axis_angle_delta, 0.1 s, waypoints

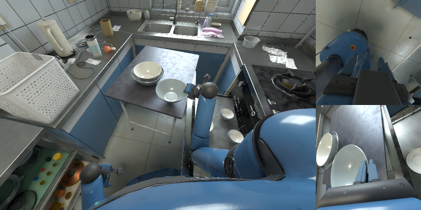R 540 -322 426, 70 1 -71, -41 -81 -42, 9. L 230 222 197, 2 0 -100, 97 -26 2, 60. Base. Head -15 53. Camera 102 -20 947, 58 -15 -80, -26 -97 0

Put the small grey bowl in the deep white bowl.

right position: 4.6 0.2 5.5; rotation: 0.59 -0.62 -0.52 1.3; gripper: 0.0
left position: 0.0 0.0 0.0
base: 0.1 0.0 0.0
head: 0.3 0.1
